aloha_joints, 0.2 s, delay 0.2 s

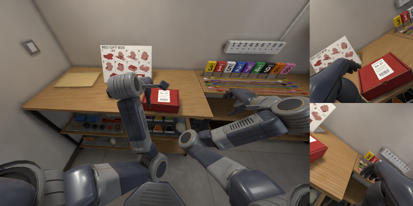R joints -14 52 50 124 -5 -113 -45, 471 -318 1004, 34 0 -94, 94 0 34, 75, tips 15 1 124, 21 91 126, 4 92 125, -12 93 121, -27 90 109. L joints -52 53 33 116 -33 -103 -7, 494 54 1025, 25 -15 -96, -97 1 -25, 96, tips 15 12 123, 21 -106 124, 3 -107 125, -13 -107 121, -28 -104 102. Torso joints 501. Base. Head 4 46. Camera 114 5 1363, 69 5 -72, 7 -100 0
[-0.903, 0.930, 0.572, 2.030, -0.572, -1.789, -0.123, 1.00, 0.015, 0.012, 0.123, 0.021, -0.106, 0.124, 0.003, -0.107, 0.125, -0.013, -0.107, 0.121, -0.028, -0.104, 0.102, -0.236, 0.916, 0.878, 2.163, -0.081, -1.966, -0.782, 0.78, 0.015, 0.001, 0.124, 0.021, 0.091, 0.126, 0.004, 0.092, 0.125, -0.012, 0.093, 0.121, -0.027, 0.090, 0.109, 0.501, 0.000, 0.000, 0.000, 0.069, 0.803]

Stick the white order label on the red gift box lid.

[-0.899, 0.961, 0.557, 1.887, -0.615, -1.806, -0.087, 0.83, 0.015, -0.001, 0.124, 0.021, -0.093, 0.126, 0.004, -0.093, 0.125, -0.013, -0.093, 0.122, -0.027, -0.097, 0.106, -0.236, 0.916, 0.879, 2.163, -0.081, -1.966, -0.782, 0.78, 0.015, 0.002, 0.124, 0.021, 0.091, 0.126, 0.004, 0.091, 0.125, -0.012, 0.093, 0.121, -0.028, 0.093, 0.107, 0.501, 0.000, 0.000, 0.000, 0.068, 0.803]
